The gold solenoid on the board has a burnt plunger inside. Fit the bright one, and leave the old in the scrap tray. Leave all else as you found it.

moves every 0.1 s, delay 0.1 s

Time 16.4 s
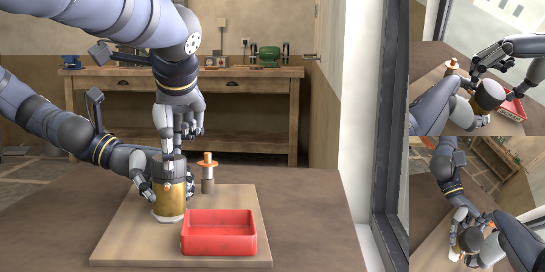C511 R486543436500600500507500600068t515506624i523588626m506588626r490541565l479539559e448475346 L486557437542544421412500453044t515487625i524428625m507427625r490458556l478458551e399539530

R499499500501527500500e495464509
R499500499501525500500e496466514
R499500499500525500500e497477511
R499500500500528501500e501497505
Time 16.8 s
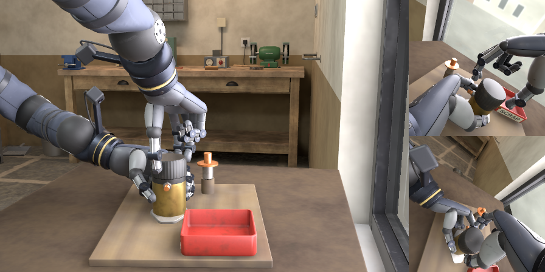C511 R486543436500600500548500588068t515506624i523588626m506588626r490540566l479539559e446459349 L486557437542544421412500453044t515487625i524428625m507427625r490458556l478458551e399539530

R500500500500531500500e504514497
R501499500500533500500e506519498
R501499500500537500500
R500499500500545500500
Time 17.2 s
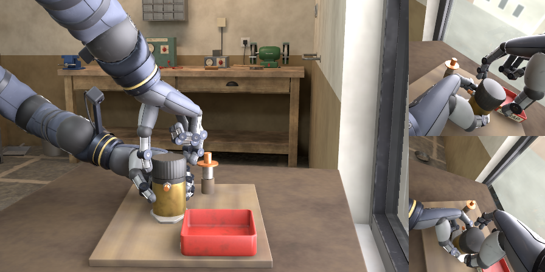C511 R486543436499600500581500559068t515506624i523588626m506588626r490540566l479539559e447462349 L486557437542544421412500453044t515487625i524428625m507427625r490458556l478458551e399539530

R500499501500552499500e513499538
R500500500500555499500
R500500500500555500500e511500550
R499501500499556501500
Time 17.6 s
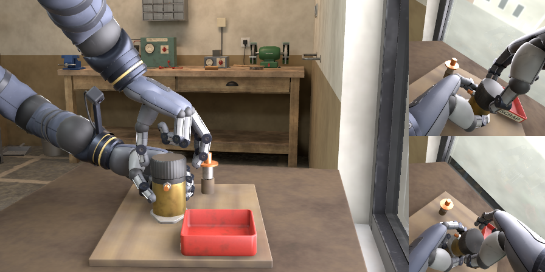C511 R486542436501600501599499490068t515506624i523588626m506588626r490540566l479539559e452464363 L486557437542544421412500453044t515487625i524428625m507427625r490458556l478458551e399539530

R499500500499556501500 Li499516496m499518495r500499500
R498500500500555501500e505514541
R498500500500551500500
R499500500500540500500
